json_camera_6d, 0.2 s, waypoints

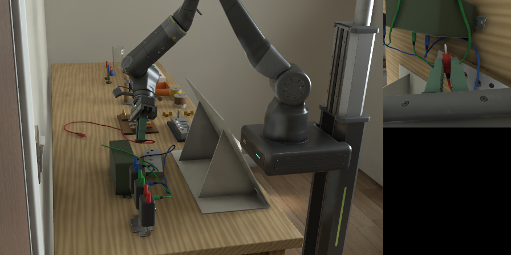R -159 34 1584, -3 92 -39, -41 35 84, 11. Base. Camera 692, 4 -93 -36
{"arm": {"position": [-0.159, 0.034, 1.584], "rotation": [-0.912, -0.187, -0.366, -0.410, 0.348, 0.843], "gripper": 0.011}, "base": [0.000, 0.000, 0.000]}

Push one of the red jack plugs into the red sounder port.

{"arm": {"position": [-0.149, 0.057, 1.566], "rotation": [-0.953, -0.182, -0.241, -0.295, 0.386, 0.874], "gripper": 0.000}, "base": [0.000, 0.000, 0.000]}
